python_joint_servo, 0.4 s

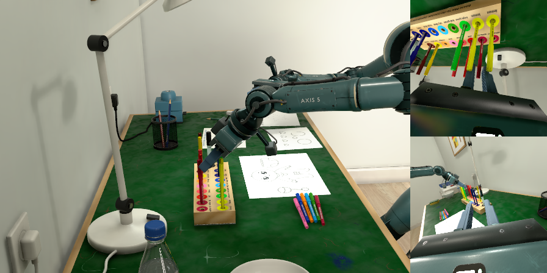R joints 30 54 -32 104 -48 29 -68, 539 -164 178, 54 84 0, 84 -54 -1, 26. L joints 104 46 -112 74 99 -41 4, 677 288 137, 61 -23 -76, 38 92 3, 16. Torso joints 266. Base. Camera 624 1404 594, 5 -94 -33, -100 -3 -4
right.servo_j([0.532, 0.943, -0.562, 1.809, -0.839, 0.501, -1.190])
right.gripper.move(0.026)
left.servo_j([1.813, 0.808, -1.963, 1.288, 1.721, -0.712, 0.066])
left.gripper.move(0.016)
torso.move(0.266)
base.move(0.000, 0.000, 0.000)

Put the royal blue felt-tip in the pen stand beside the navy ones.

left.servo_j([1.857, 0.835, -1.948, 1.324, 1.718, -0.762, 0.077])
left.gripper.move(0.014)
